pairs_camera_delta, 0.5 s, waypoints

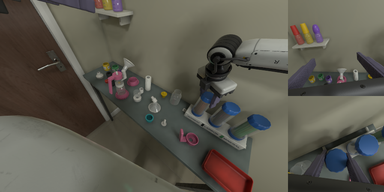R 304 19 461, 33 55 76, 27 72 -64, 58. L -191 -241 245, 43 -45 78, 88 39 -27, 128. Base. Camera 507, 0 -66 -75

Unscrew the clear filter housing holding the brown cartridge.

R: position x=-5 y=-4 z=+3 rotation rx=-0.4 ry=-38.1 rz=-43.0 grip=-10 | L: position x=+0 y=+0 z=-1 | base forward=+0 left=+0 turn_left=+0.0
